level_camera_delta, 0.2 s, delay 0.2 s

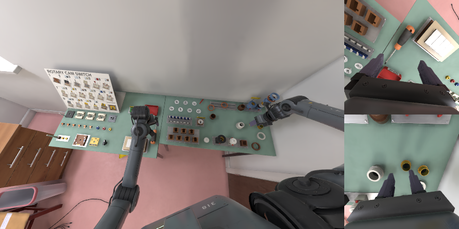R 579 764 251, 0 100 0, 99 0 10, 40. L -143 694 211, 0 100 0, -94 0 -33, 94. Base. Camera 820, 0 92 39, 100 0 0

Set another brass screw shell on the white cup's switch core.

R516514513500477500500 L500500500 B500500500
